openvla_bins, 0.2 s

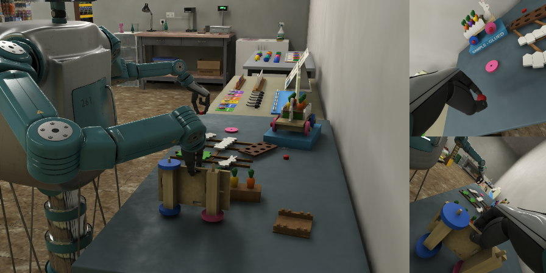R -29 90 1070, 2 86 51, 21 -50 84, 5, tips 17 41 122, 23 62 126, 6 59 125. L -16 -114 1836, 0 95 31, -100 3 -7, 6, tips 15 -32 124, 16 -61 125, 7 -45 63. Base. Camera 1403, 0 -95 -32

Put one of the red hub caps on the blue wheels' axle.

131 125 137 128 123 126 0 128 128 128 128 128 128 128 128 128 128 128 128 128 128 128 0 128 128 128 128 128 128 128 128 128 128 129 123
